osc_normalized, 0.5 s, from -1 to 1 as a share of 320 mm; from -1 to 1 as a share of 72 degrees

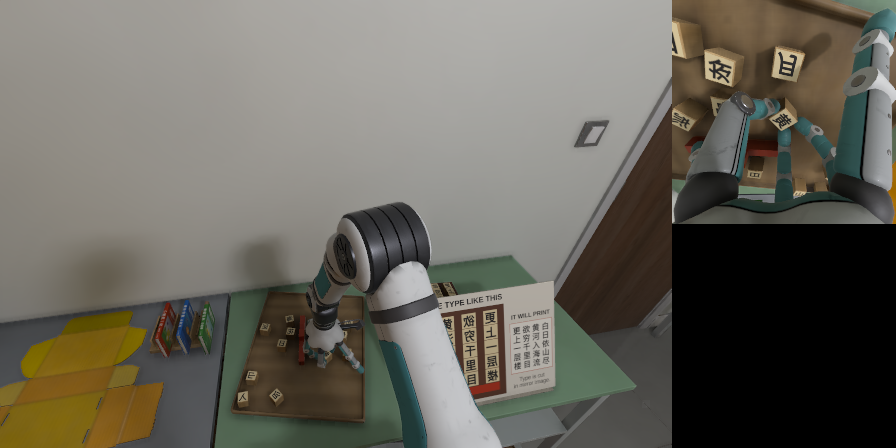R 548 94 34, 0 0 -100, -54 84 0, 28, tips 0 -22 146, 107 -35 134, 12 18 147, -13 18 146, -109 -35 132. Base. Camera 29 170 876, 80 -16 -58, -20 -98 0

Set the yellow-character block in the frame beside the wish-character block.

[-0.002, 0.000, 0.038, 0.000, 0.000, 0.000, 0.84, 0.000, 0.000, 0.000, -0.010, 0.005, 0.009, 0.000, -0.003, 0.000, 0.000, -0.004, -0.002, 0.022, 0.006, 0.018, 0.000, 0.000, 0.000]
